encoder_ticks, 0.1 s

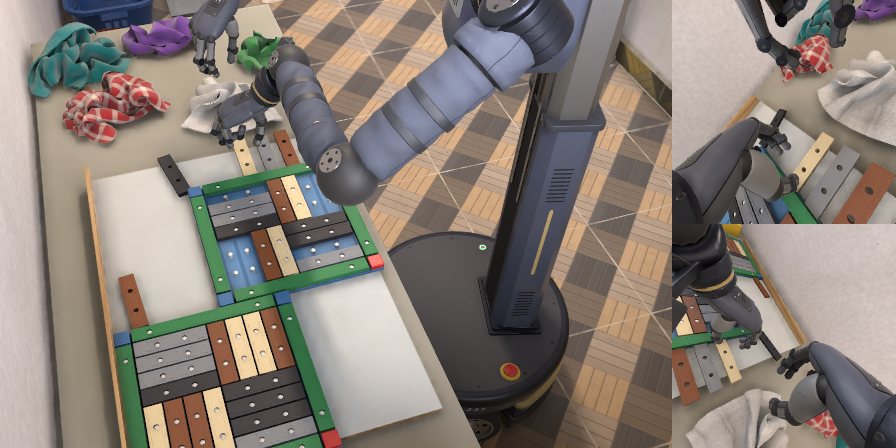R joints 44 40 -48 101 61 -66 -6, 548 -135 918, 0 0 -100, 64 77 0, 36, tips 15 21 124, 24 72 126, 6 73 125, -10 40 66, -21 39 60. L joints 51 19 -81 98 18 -77 74, 507 -10 825, -1 -1 -100, -99 11 1, 36, tips 15 -21 124, 24 -72 125, 6 -72 125, -10 -40 66, -21 -39 59. Torso joints 735. Base. Camera 363 1126 1810, -2 -68 -74, -100 4 0
2549,2503,1499,3194,2747,1301,1979,36,15,21,124,24,72,126,6,73,125,-10,40,66,-21,39,60,2624,2269,1121,3166,2254,1168,2894,36,15,-21,124,24,-72,125,6,-72,125,-10,-40,66,-21,-39,59,735,0,0,2048

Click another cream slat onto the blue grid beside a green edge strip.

2549,2503,1499,3194,2747,1301,1979,36,15,21,124,24,72,126,6,73,126,-10,40,65,-21,39,60,2596,2207,1128,3105,2203,1105,2977,36,15,-22,124,24,-72,125,6,-73,125,-10,-40,66,-21,-39,59,735,0,0,2048
